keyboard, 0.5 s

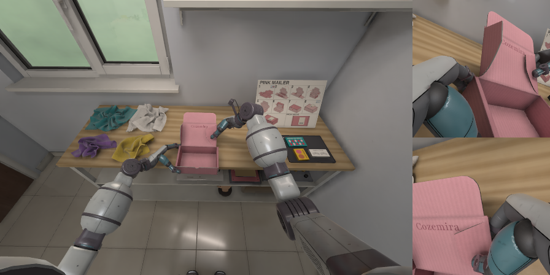R 39 648 557, -73 56 -40, 5 62 79, 1, tips 22 45 152, 30 68 154, 6 65 153. L -140 716 453, 89 46 -2, -2 0 -100, 119, tips 22 21 146, 30 -136 150, 6 -130 154. Base. Head 1 50. Camera 1514, 0 77 64, 100 0 0

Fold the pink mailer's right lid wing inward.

R> a2 r17 s23 i17 l1 z4 thumb 1 -8 0 index 0 7 2 middle 0 4 1 L> x1 thumb -2 -1 0
